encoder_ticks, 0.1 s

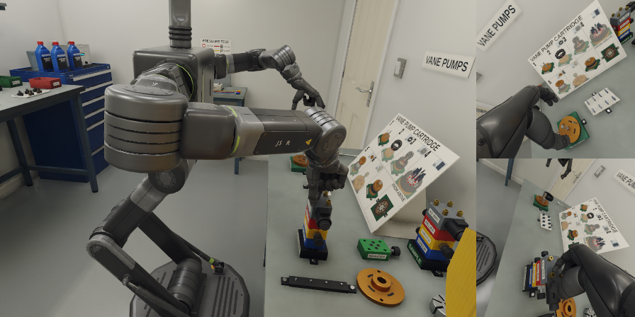R joints 111 77 -117 117 108 -48 -30, 390 -273 173, 0 -1 -100, 49 87 -1, 7, tips 15 31 124, 16 63 125, 6 43 74, -10 40 66, -22 39 59. L joints 94 58 -82 132 62 -85 73, 412 189 248, 0 0 -100, -100 2 0, 72, tips 15 -3 125, 23 -90 126, 6 -91 126, -10 -40 66, -22 -39 59. Torso joints 314. Base. Camera 245 -865 530, -7 91 -41, 99 9 4
3314,2927,715,3375,3276,1503,1701,7,15,31,124,16,63,125,6,43,74,-10,40,66,-22,39,59,3120,2708,1110,3549,2754,1079,2878,72,15,-3,125,23,-90,126,6,-91,126,-10,-40,66,-22,-39,59,314,0,0,2048

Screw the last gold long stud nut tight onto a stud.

3197,2863,840,3260,3447,1348,1340,7,15,31,124,16,62,125,6,44,74,-10,40,65,-22,39,59,3119,2708,1111,3548,2754,1079,2878,73,15,-2,125,23,-91,126,6,-91,126,-10,-40,66,-21,-39,59,314,0,0,2048
